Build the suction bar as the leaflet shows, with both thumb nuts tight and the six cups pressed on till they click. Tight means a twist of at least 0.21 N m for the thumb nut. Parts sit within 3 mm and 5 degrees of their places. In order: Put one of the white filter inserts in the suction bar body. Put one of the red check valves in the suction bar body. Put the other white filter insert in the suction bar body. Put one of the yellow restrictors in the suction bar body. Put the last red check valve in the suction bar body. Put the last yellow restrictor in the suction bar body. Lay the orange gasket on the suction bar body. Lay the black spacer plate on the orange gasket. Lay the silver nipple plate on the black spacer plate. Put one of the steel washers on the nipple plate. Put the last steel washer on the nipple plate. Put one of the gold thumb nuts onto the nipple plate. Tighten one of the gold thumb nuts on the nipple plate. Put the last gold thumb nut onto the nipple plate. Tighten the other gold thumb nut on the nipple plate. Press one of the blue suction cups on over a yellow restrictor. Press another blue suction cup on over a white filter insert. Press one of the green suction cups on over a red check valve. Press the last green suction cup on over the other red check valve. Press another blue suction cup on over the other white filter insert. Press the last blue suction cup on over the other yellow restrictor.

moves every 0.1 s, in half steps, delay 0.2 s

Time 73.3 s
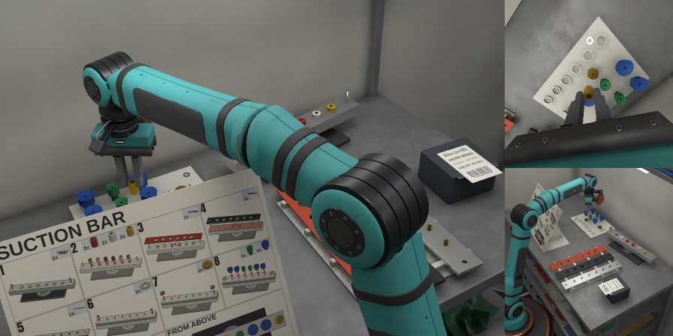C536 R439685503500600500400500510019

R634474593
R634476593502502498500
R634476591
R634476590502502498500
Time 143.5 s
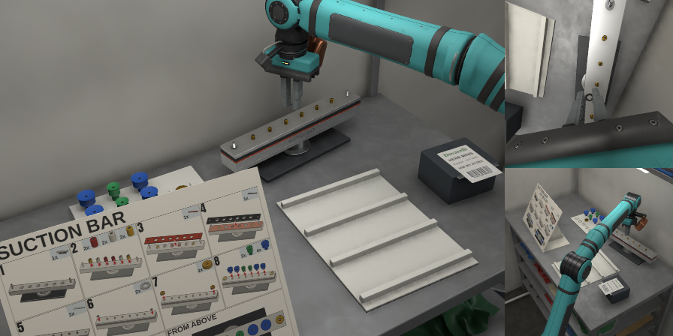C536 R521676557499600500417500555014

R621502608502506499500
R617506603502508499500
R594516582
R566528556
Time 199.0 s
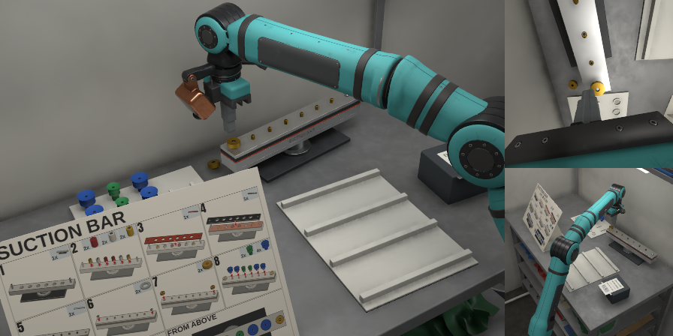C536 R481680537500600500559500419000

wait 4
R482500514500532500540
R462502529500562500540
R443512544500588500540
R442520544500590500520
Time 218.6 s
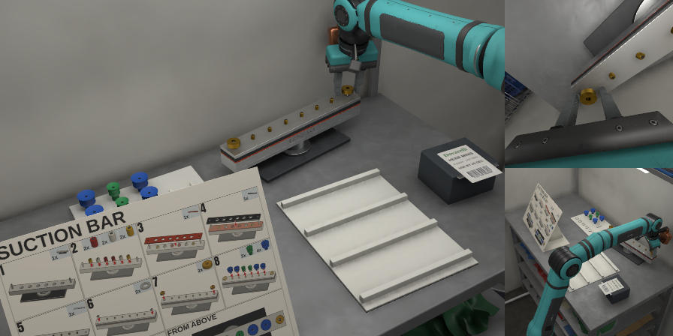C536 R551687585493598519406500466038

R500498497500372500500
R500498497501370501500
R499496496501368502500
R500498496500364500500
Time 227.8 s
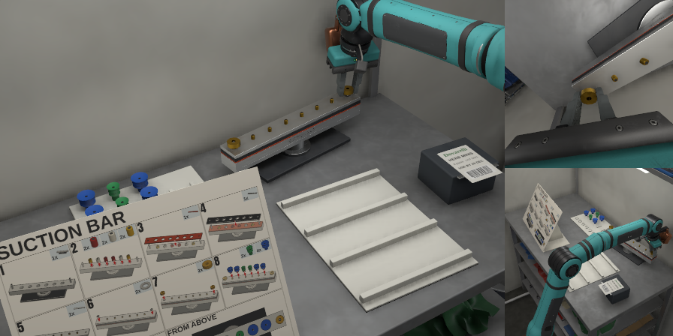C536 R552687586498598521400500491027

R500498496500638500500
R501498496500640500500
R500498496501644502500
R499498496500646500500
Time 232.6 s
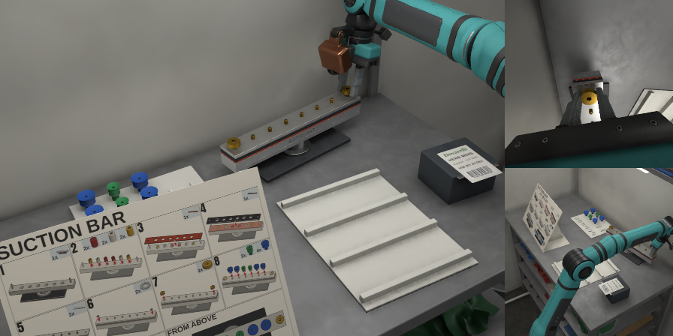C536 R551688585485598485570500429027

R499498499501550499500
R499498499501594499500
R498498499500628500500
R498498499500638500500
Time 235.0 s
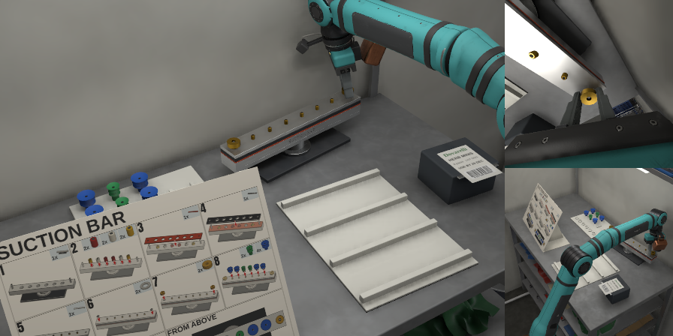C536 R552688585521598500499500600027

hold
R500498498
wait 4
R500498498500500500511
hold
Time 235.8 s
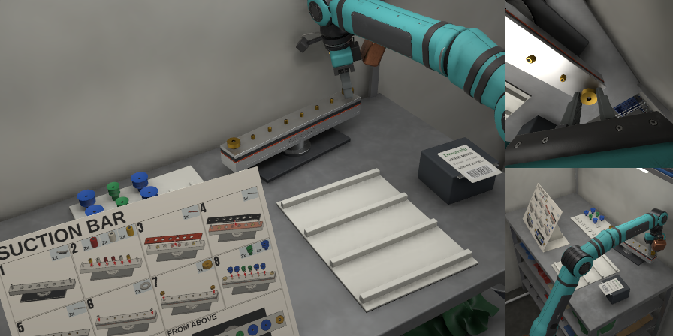C536 R552688585521598500501500600027

hold
hold
R500496498500478500500
R500496498500436500500
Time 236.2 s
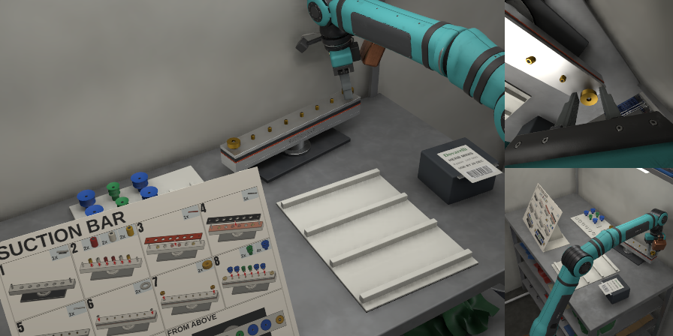C536 R552688585521598500501500600038

R498496498500392500500
R500496498500366500500
R501496498502358501500
R500498500502358501500
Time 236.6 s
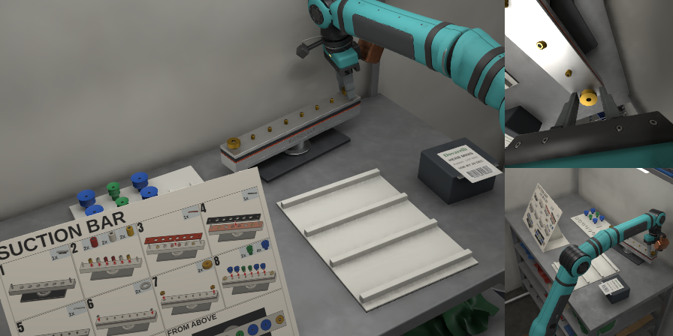C536 R552688585519598509455501589038

R500496500502358501500
R500496500501362502500
R499498498501364502500
R499498498501368502500
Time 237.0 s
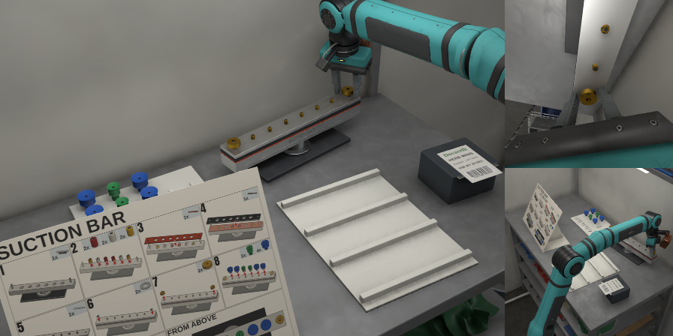C536 R552688585507598519404501529038

R500498498500370502500
R500496498502372502500
R499496498501374502500
R499496497501374503500
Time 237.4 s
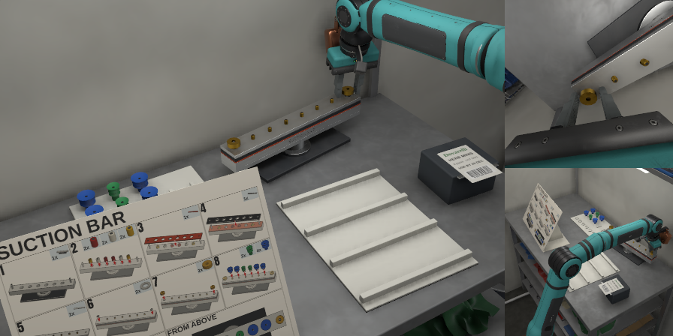C536 R551688586491598518410500456038

R500496497500372500500
R500498497500370500500
R500498496500366500500
R500498496498364501500
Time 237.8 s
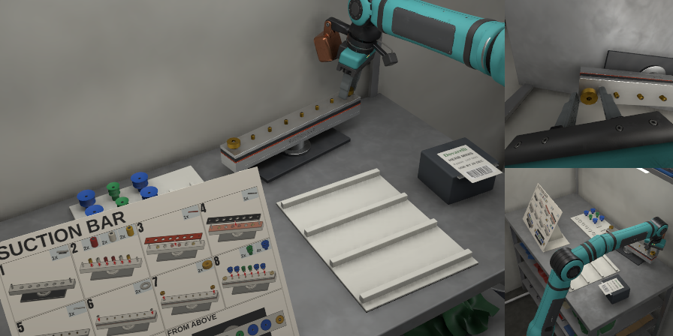C536 R551688585481598508463500407038

R499498496498362500500
R500496496500360500500
R500498498500374500500
R502496496500414500500
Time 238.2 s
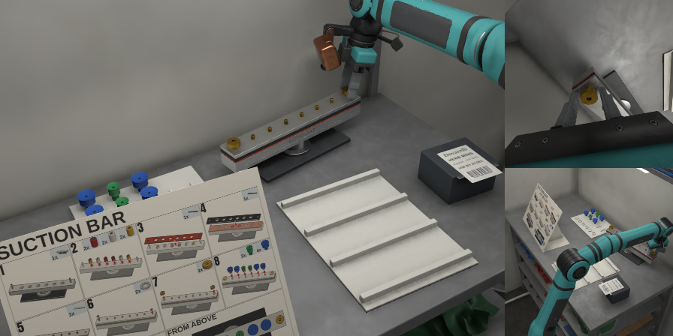C536 R551688585481598492539500408038

hold
hold
R500498497499498499462
hold
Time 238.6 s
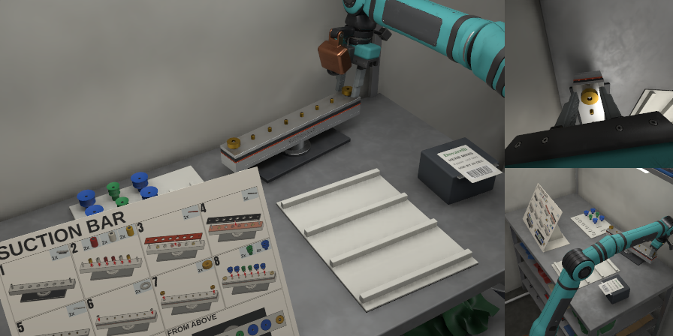C536 R551688585485598486570501429038

hold
hold
R499498499500518500500
R499498499500560500500
R497500500500604500500
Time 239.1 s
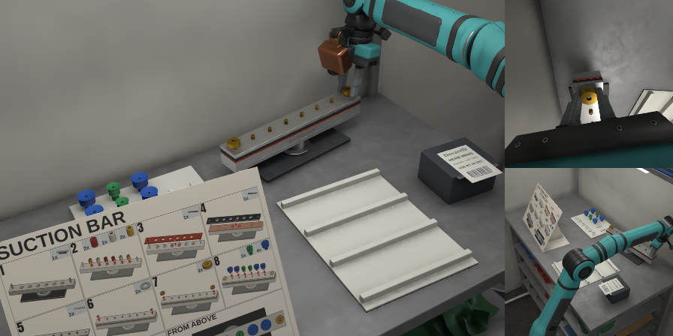C536 R551688585485598485570500429027

R497500500500632500500
R500500500500638500500
R500500500500636500500
R500500500500634500500
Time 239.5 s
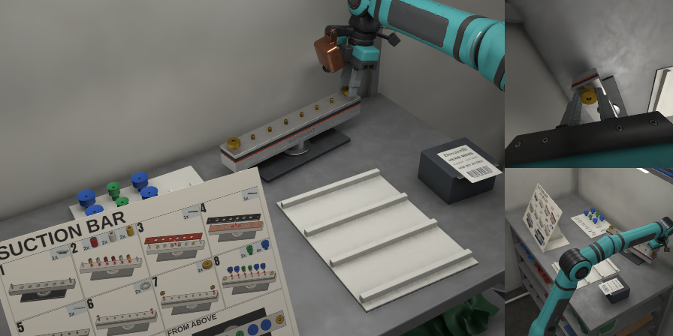C536 R551688585480598495522500402027

R500500500500632500500
R500500500500630500500
R500500500500628500500
R500500500500628500500
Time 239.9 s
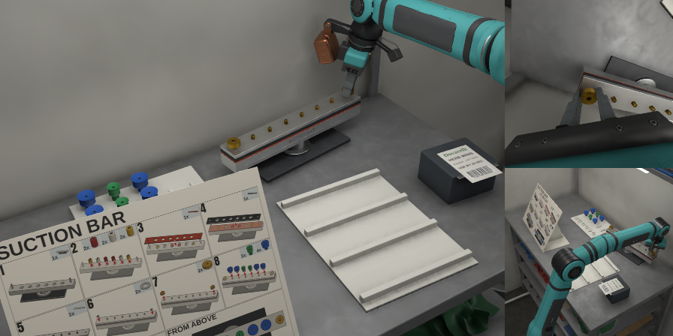C536 R551688585482598510448500414027

R500500500500628500500
R501500498500628500500
R501500498500630500500
R500500498500632500500
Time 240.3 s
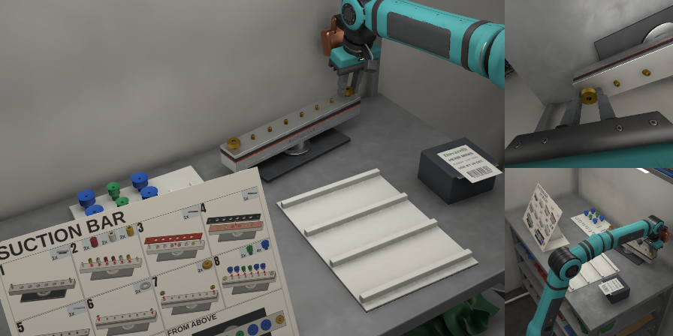C536 R552688585494598520404500471027

R500500498500636500500
R500500498500638500500
R499500498500640500500
R501500497500644500500
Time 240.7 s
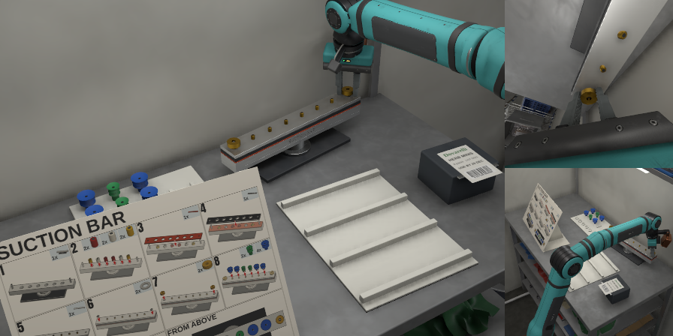C536 R552688585509598518411500545027

R500500497500648500500
R499500497500632500500
R499500497500588500500
R498500498500544500500
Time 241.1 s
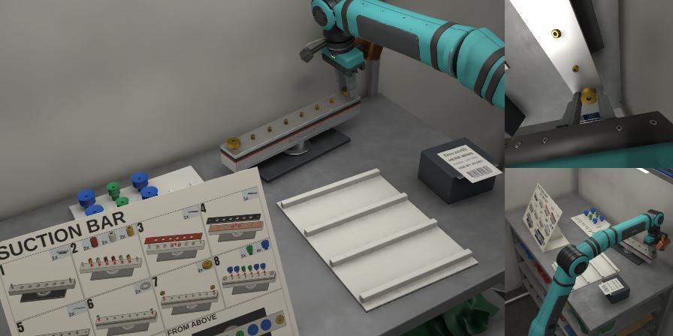C536 R552688585520598506473500596027

hold
hold
hold
R500498498500500500500
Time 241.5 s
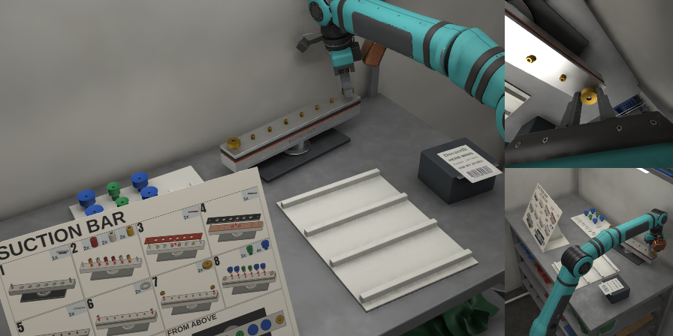C536 R552688585520598500501500600027

hold
hold
hold
R500498498500500500500
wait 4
R500498498500498500511
hold
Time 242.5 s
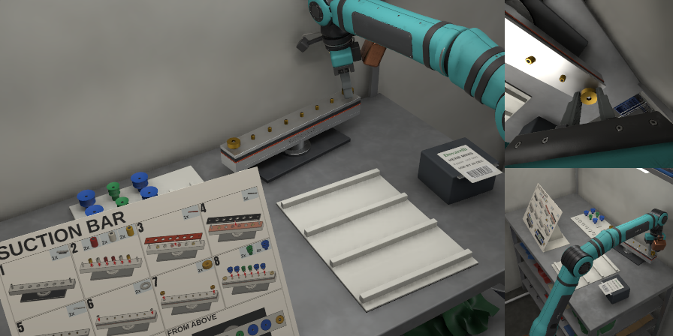C536 R552688585520598500503500600027

hold
hold
R502496498500480500500
R500498498500442500500
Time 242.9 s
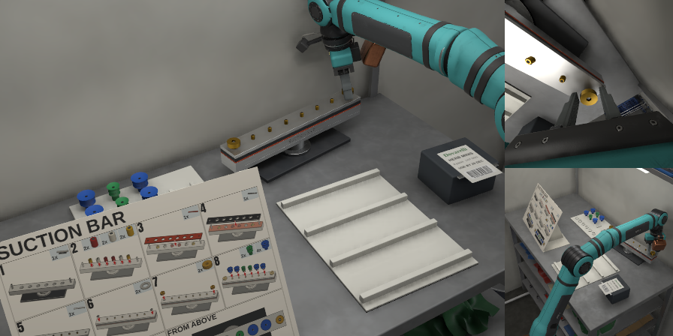C536 R552688585520598500502500600038

R500498498500404500500
R500496498500376500500
R500496500502364500500
R500498500502358501500
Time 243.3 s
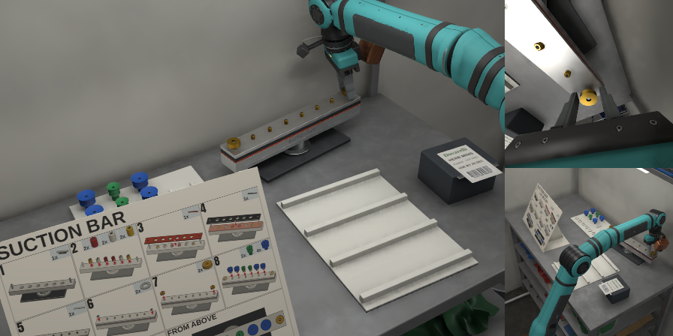C536 R552688585519598508460500592038

R500496500502360501500
R499496499501362501500
R499496498501364502500
R499498498503366501500
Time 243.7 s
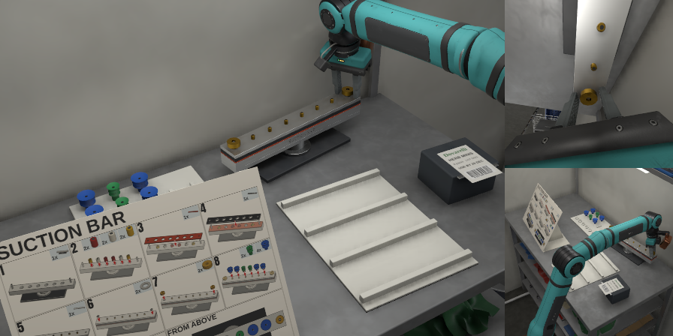C536 R552688586507598519406500535038

R500496498502370502500
R500498498502372502500
R500496498500374500500
R499498497500374500500
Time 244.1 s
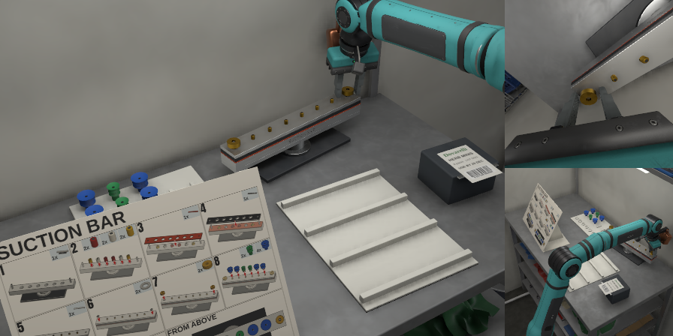C536 R552688586492598519408500461038

R499496497500372500500
R500498497500370503500
R499496496500368503500
R501498497501366502500
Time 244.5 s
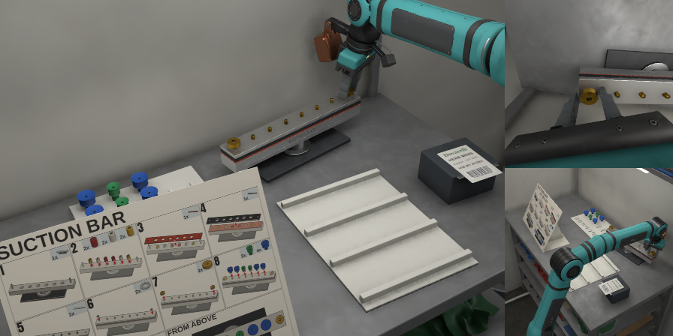C536 R551688585482598509457500409038

R500498498500362500500
R500496496500360500500
R501498496498364500500
R501498496498402499500
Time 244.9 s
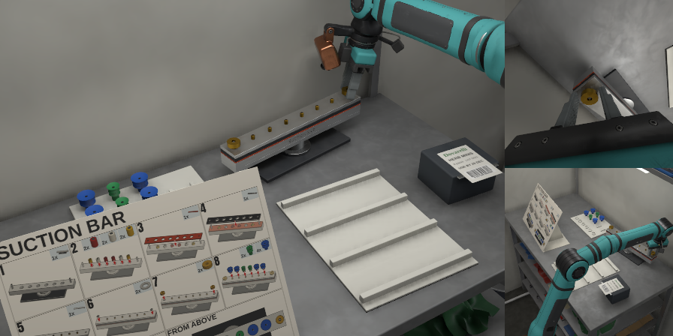C536 R551688585480598494533501406038

R502498497498446499500
R500496497
R500496497500496500462
hold
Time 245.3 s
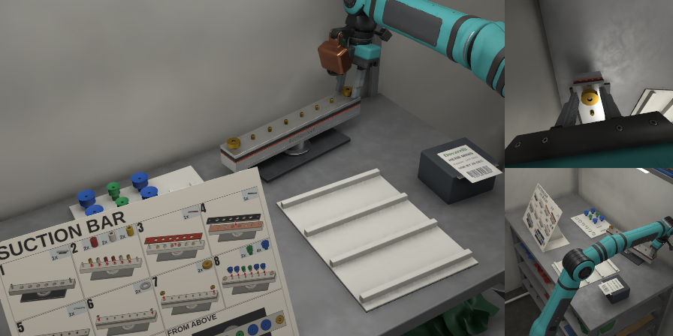C536 R552688585485598485570500428038

R500498497
hold
R499498499500508500500
R499498499500546500500
R499498499500590500500
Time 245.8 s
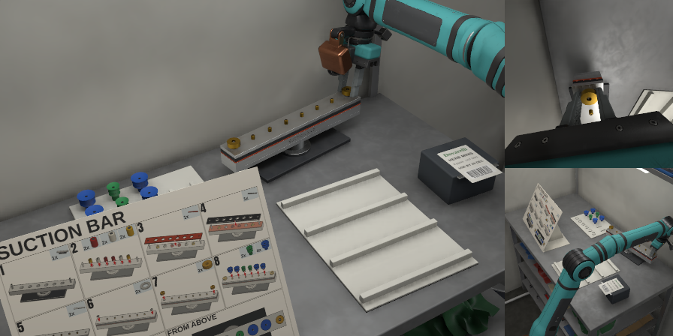C536 R552688585485598485570500429027

R499500499500626500500
R498500499500640500500
R498500499500640500500
R498500500500638500500
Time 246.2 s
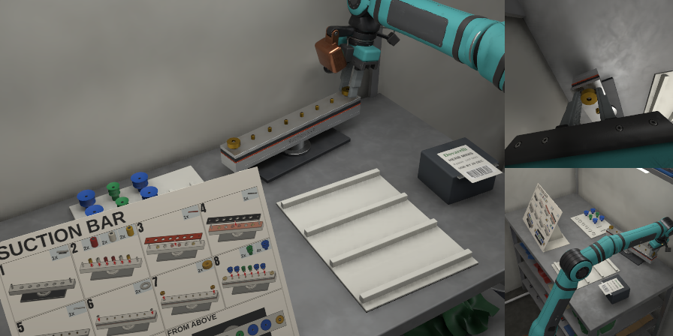C536 R552688585480598494528500404027

R498500500500636500500
R498500500500634500500
R500500500500632500500
R500500500500630500500
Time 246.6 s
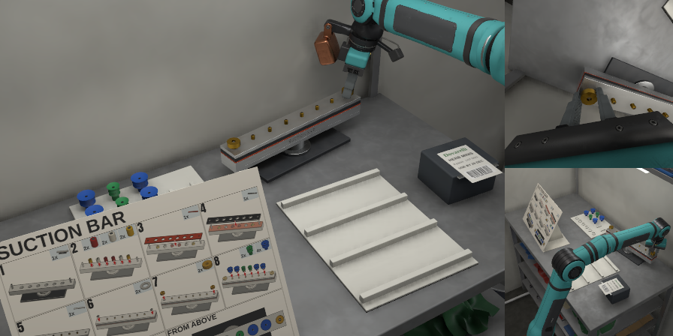C536 R552688585482598510451500413027

R500500500500630500500
R500500500500630500500
R500500500500630500500
R500500500500632500500
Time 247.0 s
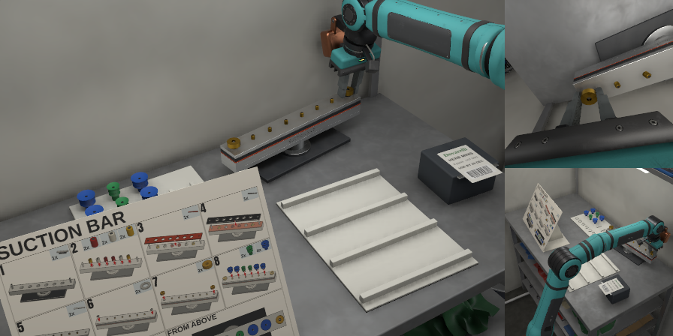C536 R552688585493598519405500469027

R500500500500634500500
R500500500500638500500
R502500499502640499500
R502500499502642499500
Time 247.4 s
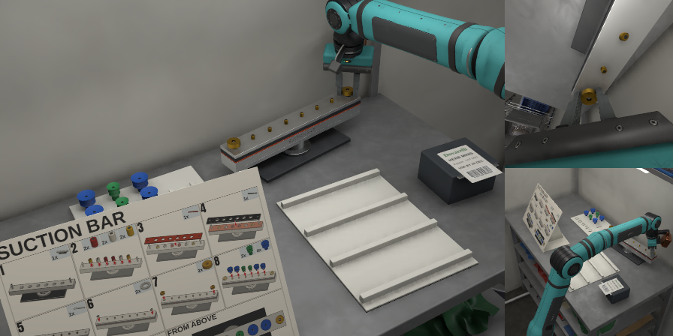C536 R552688585509598518410500543027

R501500499501634499500
R501500498500606500500
R500500500500574500500
R500500500500552500500
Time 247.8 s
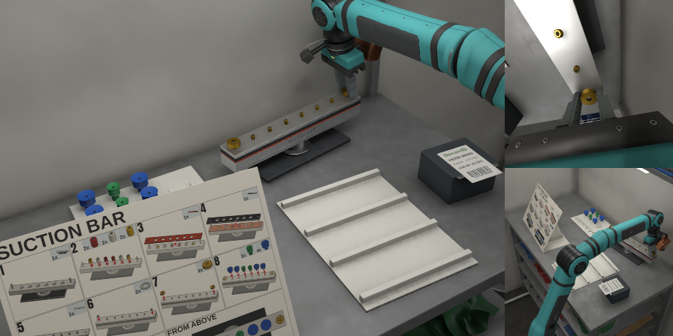C536 R552688585519598507467500594027

R500500500500538500500
R500500500500526500500
hold
hold
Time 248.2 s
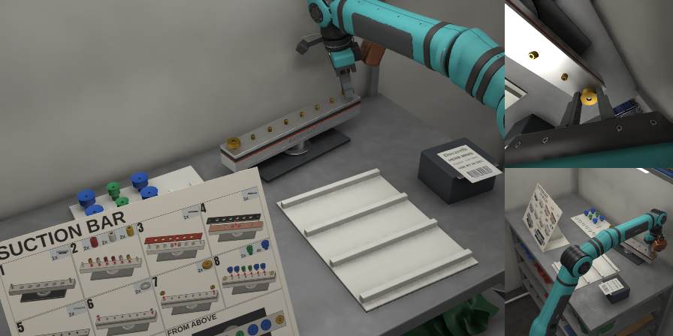C536 R552688585520598501498500600027

hold
R500498498
hold
hold
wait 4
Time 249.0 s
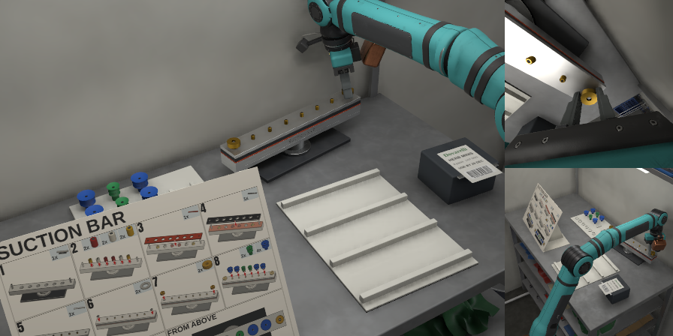C536 R552688585520598500501500600027

hold
hold
R500498498500500500511
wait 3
R502496498500482500500
R502498498500442500500
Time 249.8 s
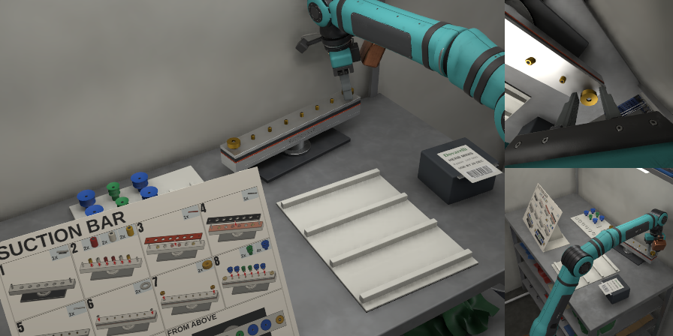C536 R552688585520598500501500600038

R500498498500402500500
R500496498500374500500
R499496498500366500500
R500498500502362501500
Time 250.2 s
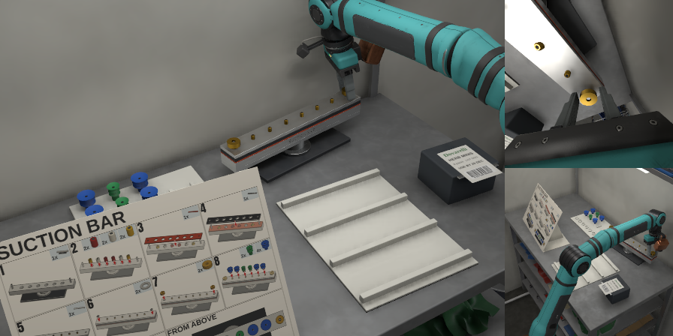C536 R552688585519598508459500591038

R500496500502364501500
R500498500501366501500
R499496498501380502500
R499498498503418501500
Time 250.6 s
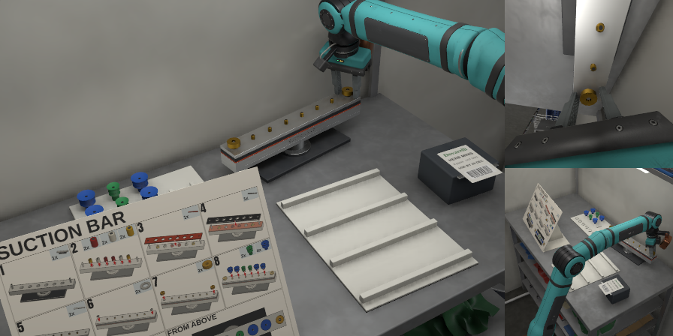C536 R552688585508598519407500536038

hold
hold
R500498498500498500462
R502496498
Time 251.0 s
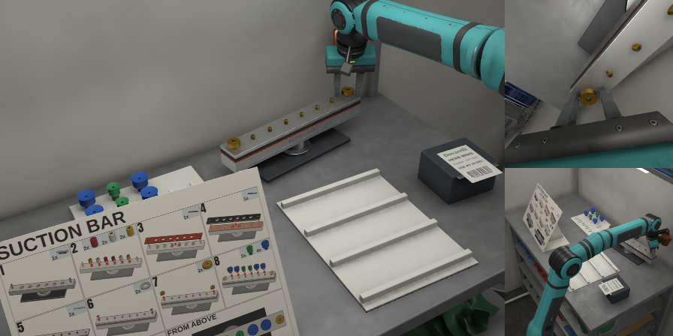C536 R551689585500598521400500501038

R502496498
hold
R500496498500504502500
R500496498500516502500
R500496498500528500500
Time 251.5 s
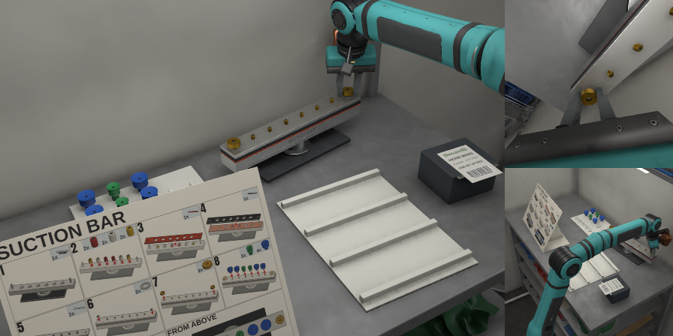C536 R552689585500598521400500501027

R500496498500536500500
R500496498500536500500
hold
hold
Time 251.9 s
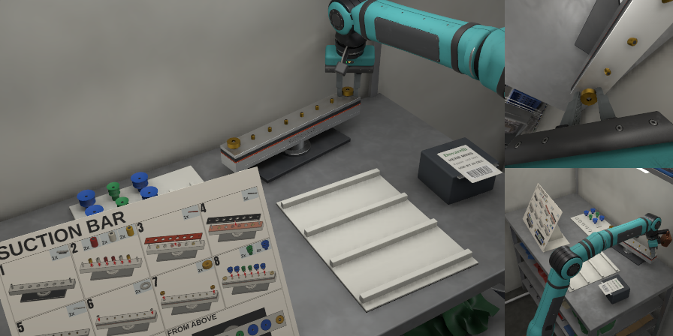C536 R552689585504598520401500517027

hold
hold
R500496498500516500500
R500496498500528500500
R500496498500528500500
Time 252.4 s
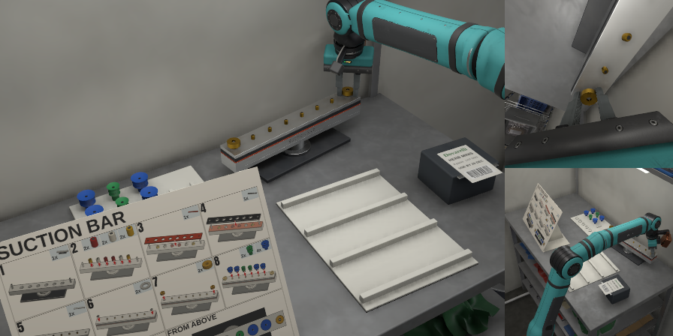C536 R552689585505598520402500522027

hold
hold
hold
hold
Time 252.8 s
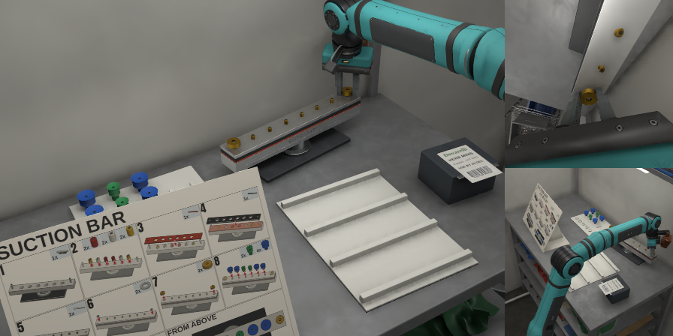C536 R552689585507598519406500534027

R499498498501502502513
R499500498
hold
hold
hold
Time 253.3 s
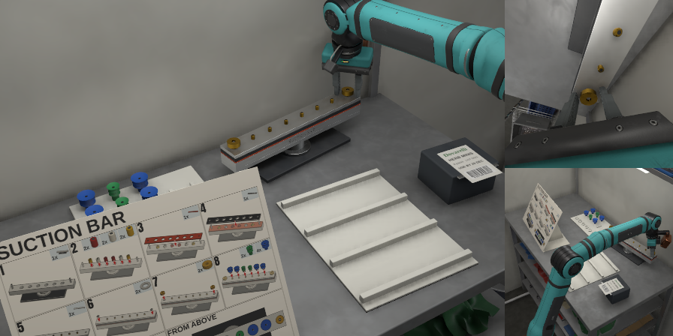C536 R552689586507598519406500534040

hold
R500472496
R503446490
R513428476
R520432463
